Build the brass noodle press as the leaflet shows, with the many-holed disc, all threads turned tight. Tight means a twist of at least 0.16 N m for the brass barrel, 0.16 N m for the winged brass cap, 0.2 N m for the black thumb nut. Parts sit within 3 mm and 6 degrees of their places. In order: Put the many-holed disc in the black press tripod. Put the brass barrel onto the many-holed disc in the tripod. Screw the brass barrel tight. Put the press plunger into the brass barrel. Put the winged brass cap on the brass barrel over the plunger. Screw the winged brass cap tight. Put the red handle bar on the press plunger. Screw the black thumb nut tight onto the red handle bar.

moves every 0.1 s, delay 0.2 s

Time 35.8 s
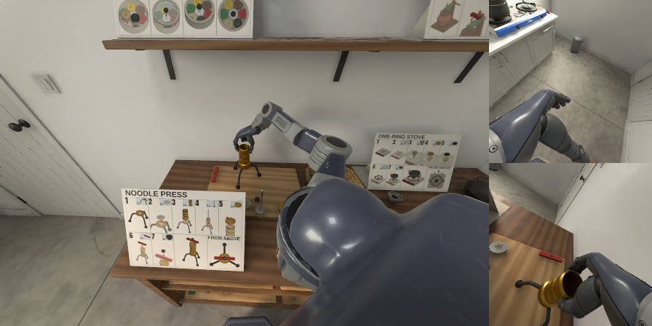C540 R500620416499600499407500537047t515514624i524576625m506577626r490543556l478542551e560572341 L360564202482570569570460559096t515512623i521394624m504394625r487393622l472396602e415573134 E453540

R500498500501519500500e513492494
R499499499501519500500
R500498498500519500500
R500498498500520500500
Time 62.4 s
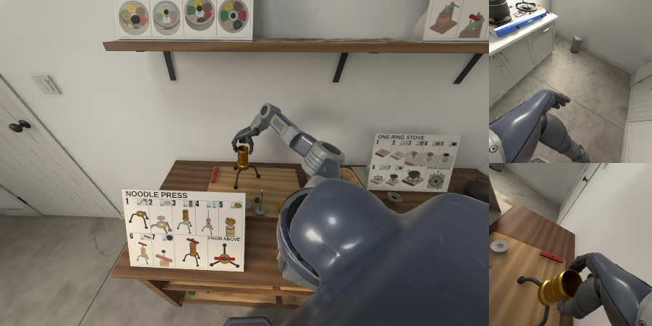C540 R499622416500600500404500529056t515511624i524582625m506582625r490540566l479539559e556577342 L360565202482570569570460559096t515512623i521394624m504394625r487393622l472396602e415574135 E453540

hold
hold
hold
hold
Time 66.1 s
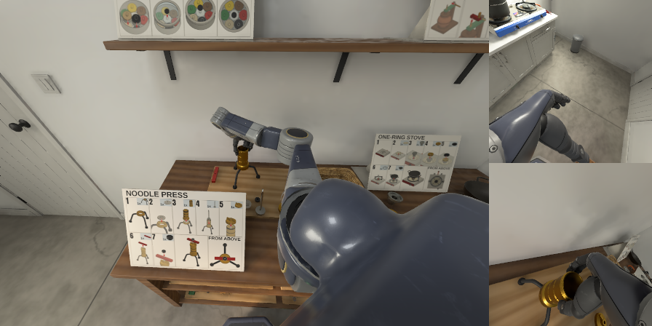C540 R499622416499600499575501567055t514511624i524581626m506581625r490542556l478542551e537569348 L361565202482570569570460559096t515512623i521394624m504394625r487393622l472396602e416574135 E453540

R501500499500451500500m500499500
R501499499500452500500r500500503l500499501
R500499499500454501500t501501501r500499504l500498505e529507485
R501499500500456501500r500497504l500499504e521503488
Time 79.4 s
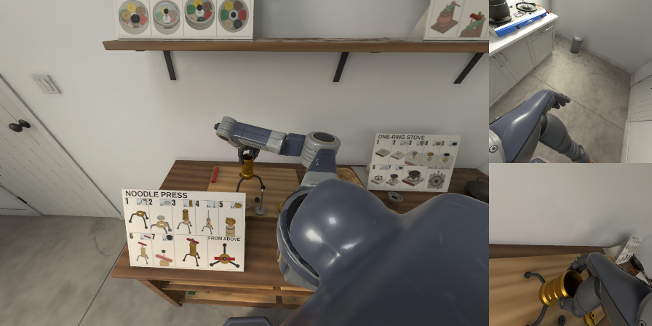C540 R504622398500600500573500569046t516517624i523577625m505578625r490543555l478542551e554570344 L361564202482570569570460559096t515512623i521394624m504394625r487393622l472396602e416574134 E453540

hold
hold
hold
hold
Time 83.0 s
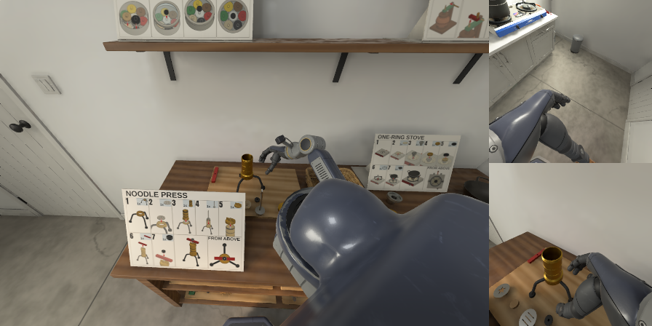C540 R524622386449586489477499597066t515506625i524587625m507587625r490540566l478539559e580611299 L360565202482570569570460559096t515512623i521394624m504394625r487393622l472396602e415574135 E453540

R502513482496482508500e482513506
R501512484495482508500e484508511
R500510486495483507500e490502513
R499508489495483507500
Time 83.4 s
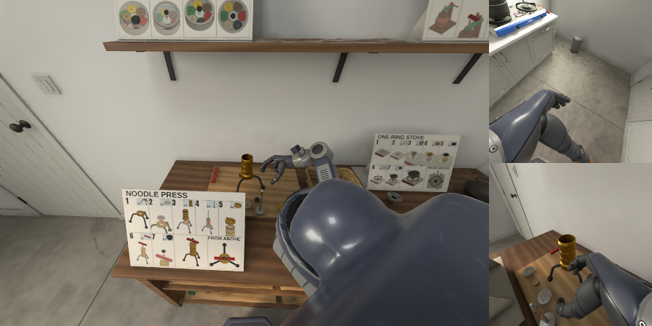C540 R526628376444578471453499588066t515506625i524587625m507587625r490540566l478539559e571619298 L360565202482570569570460559096t515512623i521394624m504394625r487393622l472396602e415574135 E453540

R498507491494483506500
R498506493494484506500
R498505495494485505500e502486519
R499503496496489504500e503488515
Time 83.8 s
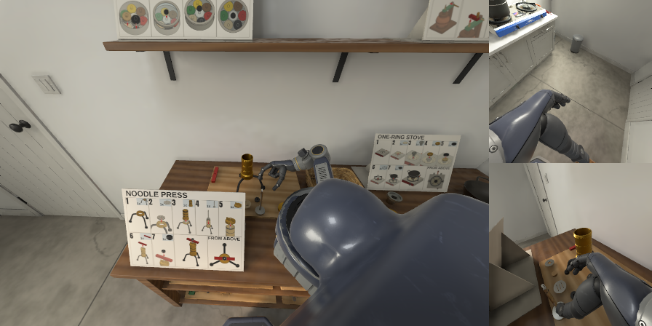C540 R526632370447568450432500573066t515506625i524587625m507587625r490540566l478539559e569618305 L360565202482570569570460559096t515512623i521394624m504394625r487393622l472396602e415574135 E453540

R500501498498493502500
R500500498499497501500
hold
hold
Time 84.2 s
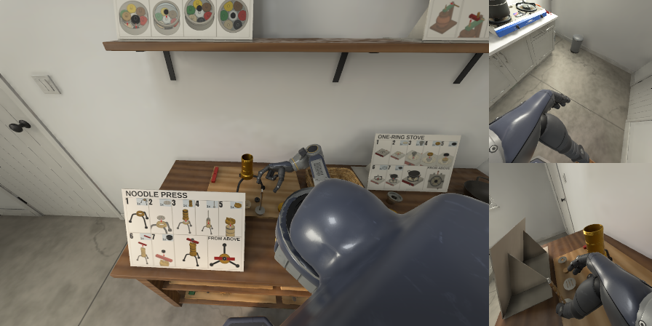C540 R525633368452562437420499560066t515506625i524587625m507587625r490540566l478539559e569614311 L360565202482570569570460559096t515512623i521394624m504394625r487393622l472396602e415574135 E453540

hold
hold
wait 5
R502499499500502500500t500507500i500491500m500492500
R503499498500504500500t500510500i500488500m500488500
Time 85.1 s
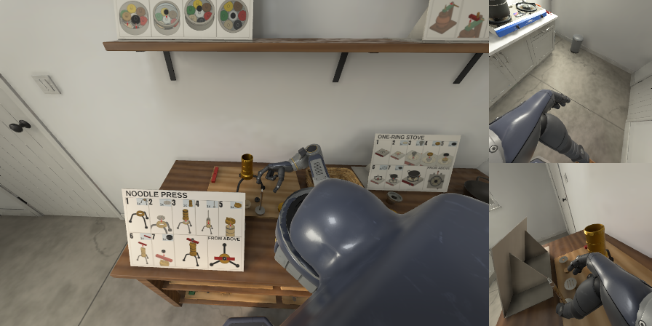C540 R525633368453561437420499560066t515506625i524587625m507587625r490540566l478539559e569614311 L360565202482570569570460559096t515512623i521394624m504394625r487393622l472396602e415574135 E453540

R505500497500508500500t500510500i500488500m500488500
R505499496500511500500t500510500i500495500m500495500
R504499496500509500500t500504500i500495500m500495500
R502500497500506500500t500503500
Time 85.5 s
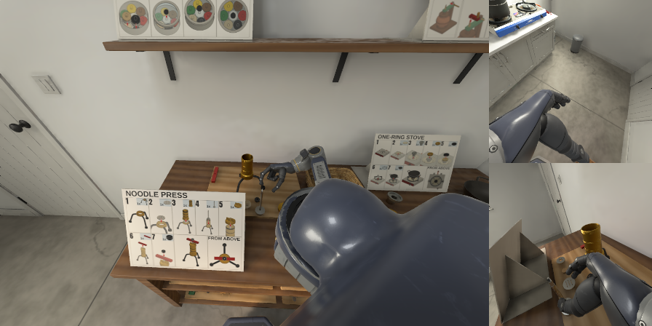C540 R526633368447561441425500567045t515516625i524575625m507575625r490540566l478539559e569616308 L360565202482570569570460559096t515512623i521394624m504394625r487393622l472396602e415574135 E453540

R501500498t500500499i500499500m500499500
R501500499500501500500t500511498i499495499m500496499r500500499l501500499
Rt500503500i500499500m500499500r500500501l501500501
Rt500508499i500496499m500496499r500500499l501500500
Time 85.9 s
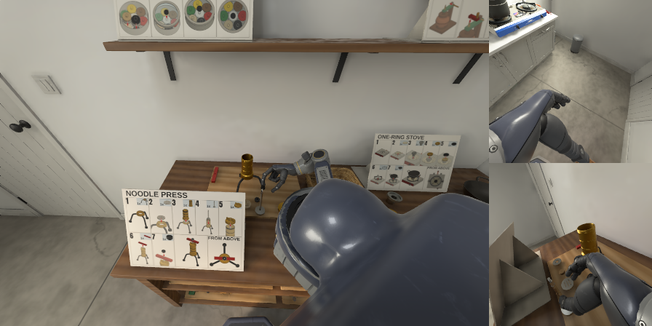C540 R526633367443561445431500572038t515520624i524572625m507573625r490540566l478539559e569619303 L360565202482570569570460559096t515512623i521394624m504394625r487393622l472396602e415574135 E453540

R500499499t500497501i500502501m500501501r500500501l500500501
Ri500502500
hold
Rt500498500
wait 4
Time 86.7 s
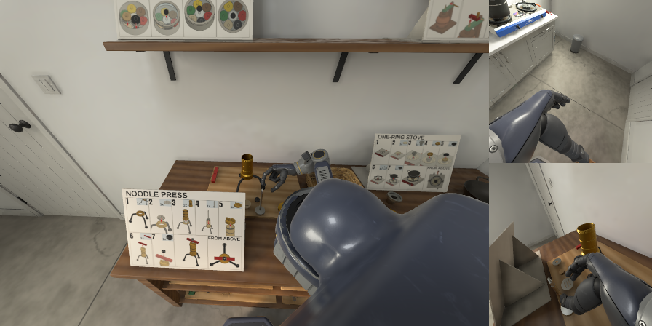C540 R526633367443561446431500572034t515522624i524572625m507571626r490540566l479539560e569619303 L360565202482570569570460559096t515512623i521394624m504394625r487393622l472396602e415574135 E453540

hold
R498502496t500505500i500493500m500494499
R494504492i500490500
R489507487t500505500i500496500m500494500
R485509484t500504500i500496500m500495500
R487508486t500504500
R491506491t500504499m500498499
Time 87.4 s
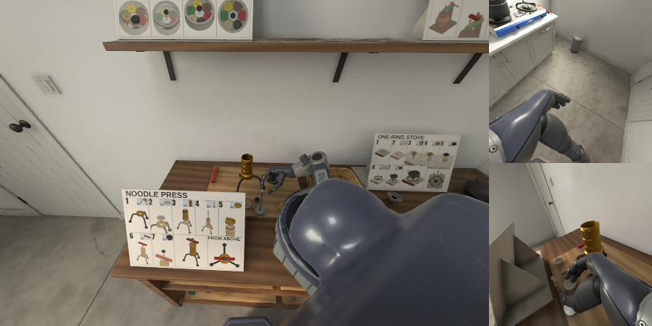C540 R523635364443561445431500572023t515527624i524564625m507566625r490540566l479539560e567622300 L360565202482570569570460559096t515512623i521394624m504394625r487393622l472396602e415574135 E453540

R496502495t501516495i499492498m499493497r500501498l500500498
Rt500504499i500498500m500498500r500500499l501500500
Rt501511497i499495498m500495498r500500498l500500498
R501500500t501508498i499497499m500495499r500500497l501500497
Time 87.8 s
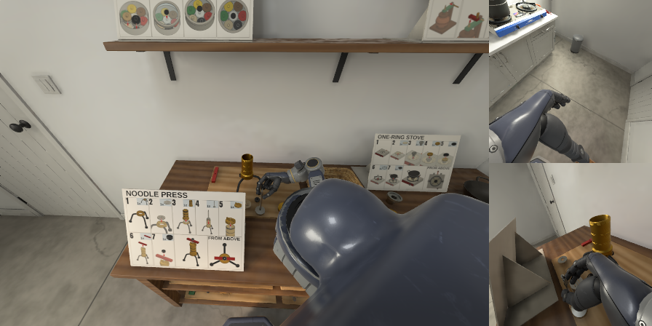C540 R519638360443561446431500572013t515534623i524561625m506561624r490540566l478539559e564626296 L360565202482570569570460559096t515512623i521394624m504394625r487393622l472396602e415574135 E453540

Rt500504499i500499499m500498499
Ri500499500m500497500r500500497
R501500499r500500497l500500498
Rt500502499l500500498
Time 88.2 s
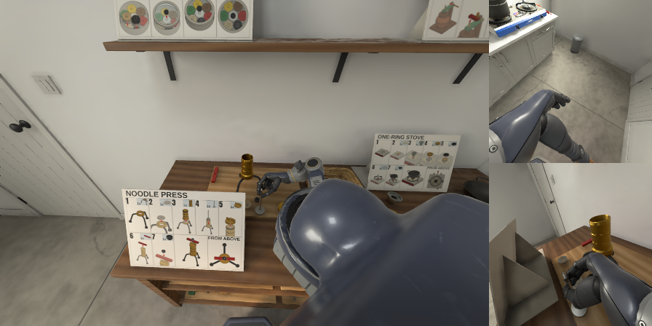C540 R519638360443561446431500572005t516538622i523558624m506559624r490540563l479539556e564625296 L360565202482570569570460559096t515512623i521394624m504394625r487393622l472396602e415574135 E453540

Rr500500497l500501498
Ri500499500r500501497l500501498
Rm500499499l500501498
hold
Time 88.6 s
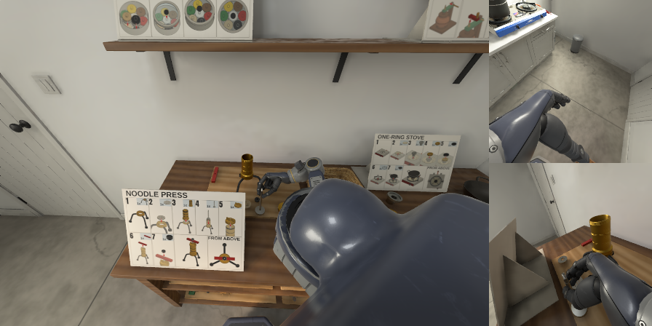C540 R519638360443561446431500572006t516537623i523558624m507558624r490540559l479540554e564626296 L360565202482570569570460559096t515512623i521394624m504394625r487393622l472396602e415574135 E453540

Rt499503500r500501499l500501499
Rr499502499
hold
Rm499498500
Rt500504499
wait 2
R501494500500501500500e504498499
R501486500500502500500m500497499
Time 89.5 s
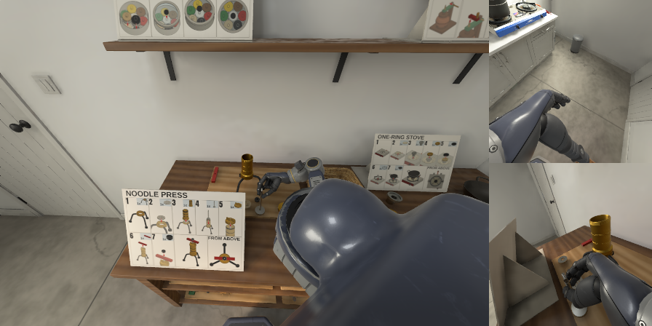C540 R519638360443561446431500572006t515537623i523558624m506558625r490543557l478542552e564626296 L360565202482570569570460559096t515512623i521394624m504394625r487393622l472396602e415574135 E453540

R501473500500504501500
R500461501500505501500i500498500
R500452504500507500500
R499447508500509500500t501504499e505492513
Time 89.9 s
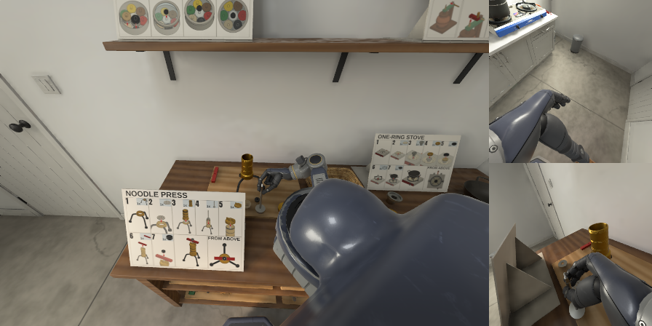C540 R519629360440561448434500575006t515537623i523558624m506558625r490543557l478542552e565625295 L360565202482570569570460559096t515512623i521394624m504394625r487393622l472396602e415574135 E453540

R497447513500512500500e504490516
R495449518500513500500t501505499e507486518
R494450522500515501500e510482519
R493453525500516501500
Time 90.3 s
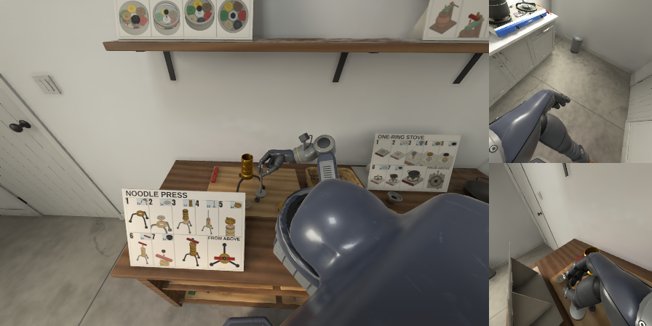C540 R518607365434562458447500585005t515537623i524557625m506558625r490543557l478542552e568621301 L360565202482570569570460559096t515512623i521394624m504394625r487393622l472396602e415574135 E453540

R491456530500516501500
R490460535500514501500
R488467539500512500500
R487475542500511500500e498474527
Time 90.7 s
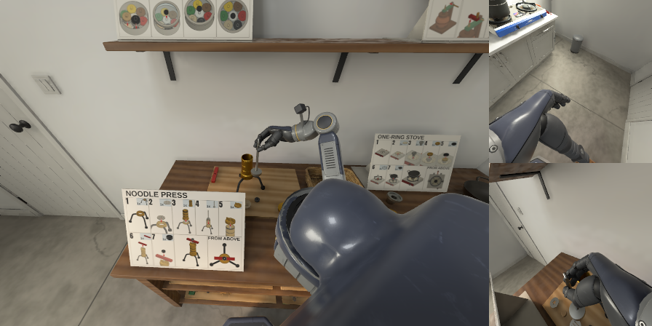C540 R514587379425561474467500595005t515538624i524557625m506558625r490543557l478542552e571612311 L360565202482570569570460559096t515512623i521394624m504394625r487393622l472396602e415574135 E453540

R488492539500509501500e495484519
R491507532500507501500
R495514519500505500500
R499514506
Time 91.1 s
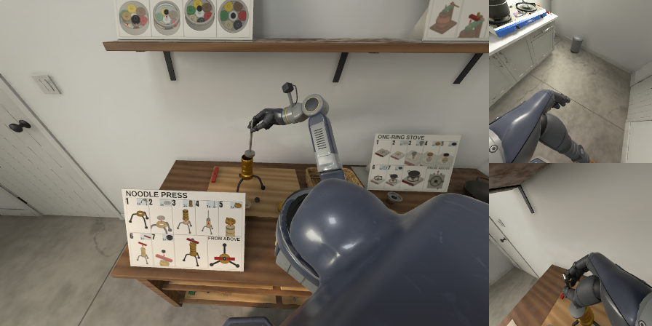C540 R508580396422561485481501598005t515538624i524557625m506558625r490543557l478542552e571601322 L360565202482570569570460559096t515512623i521394624m504394625r487393622l472396602e415574135 E453540

R501508500501502500500
R501502498
hold
hold
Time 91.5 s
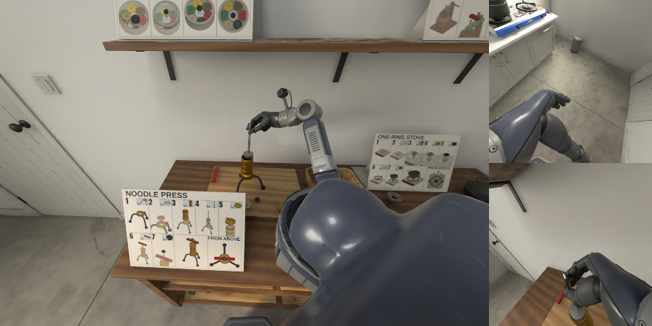C540 R507584400422561488485500599005t515538624i524557625m506558625r490543557l478542552e569603322 L360565202482570569570460559096t515512623i521394624m504394625r487393622l472396602e415574135 E453540

hold
hold
hold
R500500499t501506498i499497499
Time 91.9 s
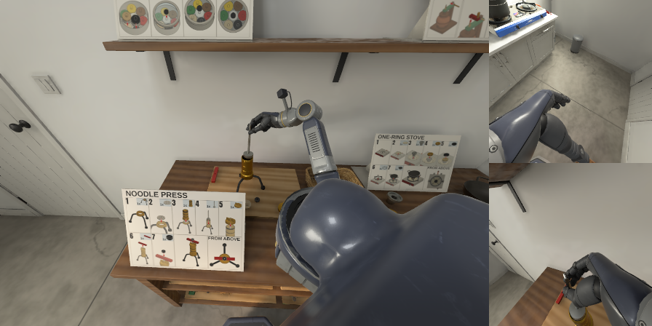C540 R507584400422561488485500599005t515538624i524557625m506558625r490543557l478542552e569604322 L360565202482570569570460559096t515512623i521394624m504394625r487393622l472396602e415574135 E453540

R499501499
R499501499
R499502498
R500504498
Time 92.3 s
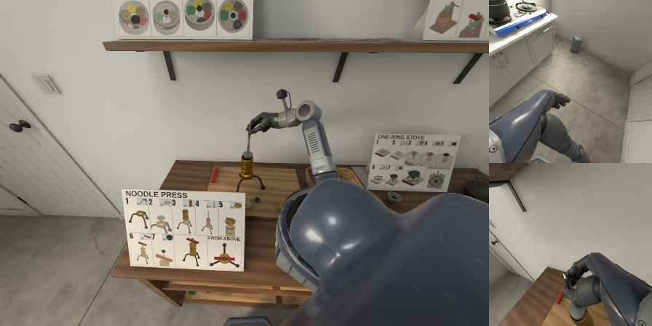C540 R506585400422561488485500599005t515538624i523557625m506558625r490543557l478542552e568604322 L360565202482570569570460559096t515512623i521394624m504394625r487393622l472396602e415574135 E453540

R501505499
R501507499
R500507499
R500504499
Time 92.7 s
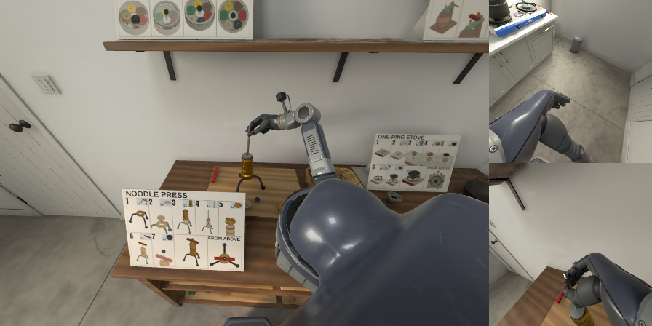C540 R506587400422561488485500599005t515538624i523557625m506558625r490543557l478542552e568605321 L360565202482570569570460559096t515512623i521394624m504394625r487393622l472396602e415574135 E453540

hold
hold
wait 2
R501502498
R500507498
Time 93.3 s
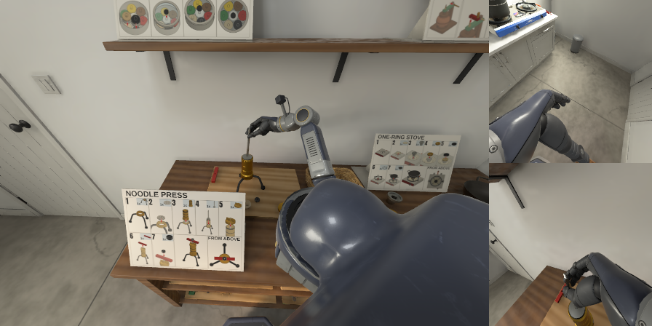C540 R506589400422561488485500599005t515538624i523557625m506558625r490543557l478542552e567607320 L360565202482570569570460559096t515512623i521394624m504394625r487393622l472396602e415574135 E453540

R499515497
R498521497
R499528497e496514488
R499533497e496515486
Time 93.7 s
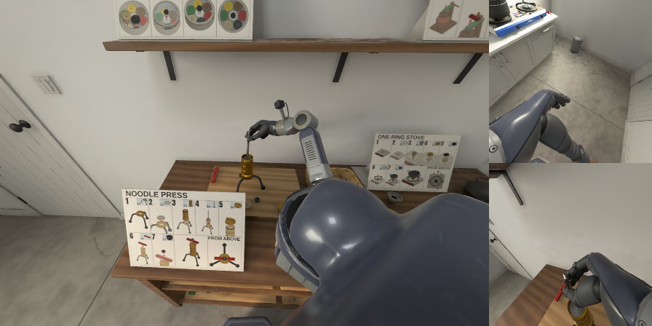C540 R506594399422561488485500599005t515538624i523557625m506558625r490543557l478542552e567609319 L360565202482570569570460559096t515512623i521394624m504394625r487393622l472396602e415574135 E453540

R499531498
R500525498
R501517499
R501510499
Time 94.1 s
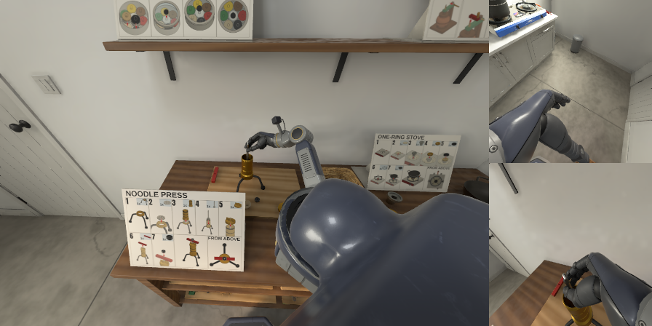C540 R505607399422561488485500599005t515538624i523557625m506558625r490543557l478542552e564616313 L360565202482570569570460559096t515512623i521394624m504394625r487393622l472396602e415574135 E453540

hold
R500500499
hold
hold
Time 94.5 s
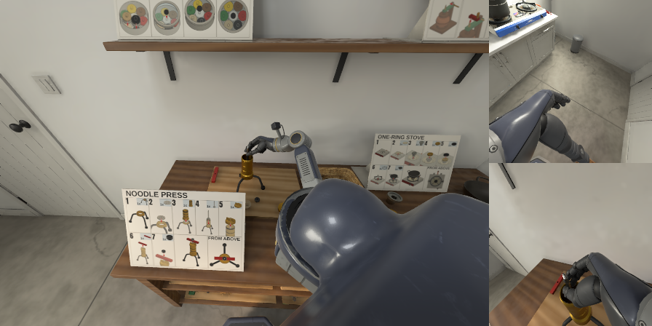C540 R505611399422561488485500599005t515538624i523557625m506558625r490543557l478542552e563618311 L360565202482570569570460559096t515512623i521394624m504394625r487393622l472396602e415574135 E453540

hold
R502499499t501504499i500499500m500498500
R503499499501499500500t500501500m500499500
Rt500499500i500501500m500501500
R501499500t500498500i500502500m500502500
Rt500497500i500504500m500504500
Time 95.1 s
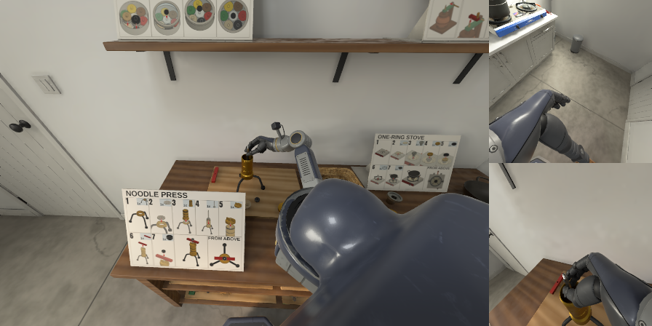C540 R505611399422561488485499599006t515538624i523557625m506558625r490543557l478542552e563618311 L360565202482570569570460559096t515512623i521394624m504394625r487393622l472396602e415574135 E453540

Rt500496500i500504500m500504500
hold
Rm500501500
R501499499t500496500i500503500m500502500r500500502l500499502
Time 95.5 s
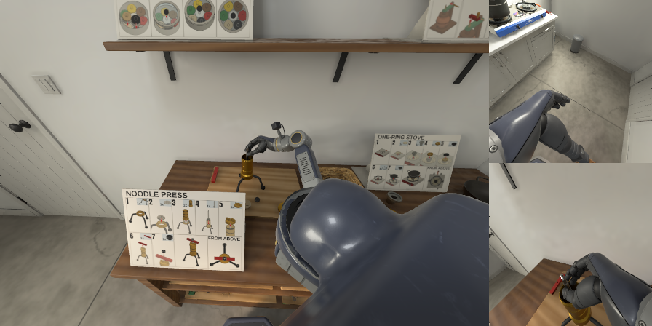C540 R505611399422561488484499599013t515534624i523561625m506562625r490543557l478542552e563618311 L360565202482570569570460559096t515512623i521394624m504394625r487393622l472396602e415574135 E453540

R502498499500498499500t500487500i500512500m500511500r500500504l500500503
R503496500500496498500t500479500i500520500m500520500r500499503l501498505
R505494501501493496500t500474500i500526500m500526500r501497504l500500503
R508491502502490494500t500474500i500525500m500525500r501498504l501498504
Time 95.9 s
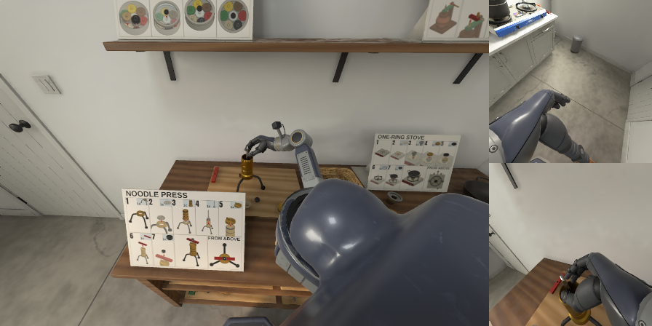C540 R506611399423562487482499598029t515525624i523569625m506569625r490542559l478541554e563618312 L360565202482570569570460559096t515512623i521394624m504394625r487393622l472396602e415574135 E453540

R510487502502487492500i500517500r500498504
R512485502503485491500r500500502l501499503
R516487499504484491500r500500502
R520492494504484491500
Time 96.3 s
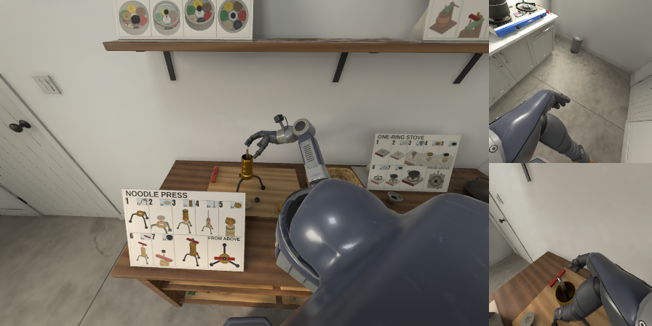C540 R509607399433570476466499594085t515497624i523597625m506597625r490540564l479539558e566610318 L360565202482570569570460559096t515512623i521394624m504394625r487393622l472396602e415574135 E453540

R522502487505484491500e510486503
R522511481506484492500e510495495
R523518476506484492500e509502490
R524523474506484492500e508507487
